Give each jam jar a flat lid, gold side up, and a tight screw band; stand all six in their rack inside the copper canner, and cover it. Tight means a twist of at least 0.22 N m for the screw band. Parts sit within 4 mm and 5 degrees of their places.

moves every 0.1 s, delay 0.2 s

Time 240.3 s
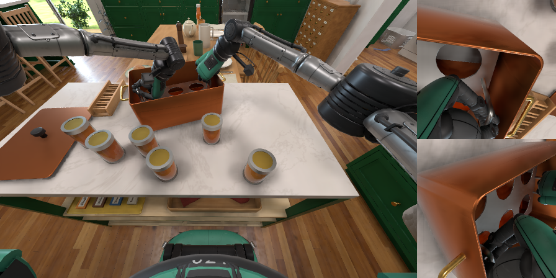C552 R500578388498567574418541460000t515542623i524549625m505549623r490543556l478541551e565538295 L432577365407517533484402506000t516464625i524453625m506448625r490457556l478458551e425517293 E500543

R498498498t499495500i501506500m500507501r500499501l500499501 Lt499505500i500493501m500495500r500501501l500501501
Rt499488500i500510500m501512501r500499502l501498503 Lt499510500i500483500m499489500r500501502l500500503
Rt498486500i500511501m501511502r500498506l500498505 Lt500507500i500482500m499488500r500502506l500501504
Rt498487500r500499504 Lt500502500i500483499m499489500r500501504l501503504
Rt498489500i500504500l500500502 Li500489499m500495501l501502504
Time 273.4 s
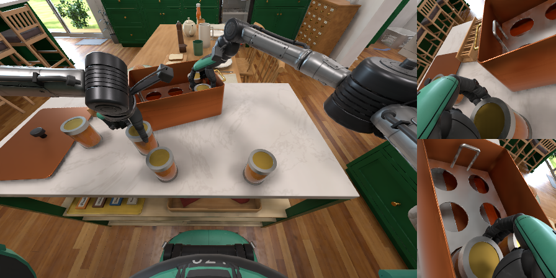C552 R495580372499600500410499544062t515508625i524586626m507585626r490543556l478542551e566536295 L448578314500600500569500428062t515492624i524415625m507416625r490458556l478458551e387515267 E500543

hold
R502499500
R503499500
R504499500
R504499500
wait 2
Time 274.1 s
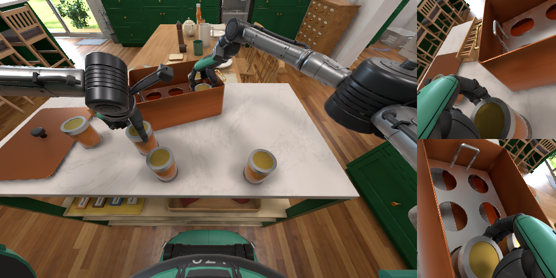C552 R496580372499600500410499544062t516509625i524586626m507585626r490543556l478542551e567537295 L448578314500600500569500428062t515492624i524415625m507416625r490458556l478458551e387515267 E500543

hold
R500500499t501517499i499491500m500491499
R499500499t500501500i500500501m500499500e499496500
Rt500499500i500501500m500501500
R500499499t500499500i500501500m500502500
Rt500499500i500502500m500502500
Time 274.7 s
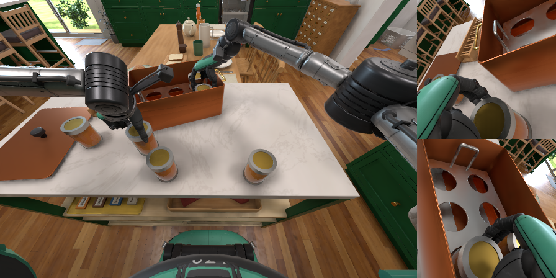C552 R496580372499600500410499544065t516507625i524588626m507586626r490543556l478542551e566536295 L448578314500600500569500428062t515492624i524415625m507416625r490458556l478459551e387515267 E500543

Rt500498500i500502500m500502500
Rt499492500i500507500m500506500r500498504l501498502
Rt499494500i499505500m500505500r500499503l500499502 L502494500500501500500
Rt499497499i499502499r500498507l500499504 L504485503500505500500
R500492499i500498499m499500499r500500504l500499503 L507474507500508500500
R500477499t500501500r500500504l501498505 L509465510501511500500
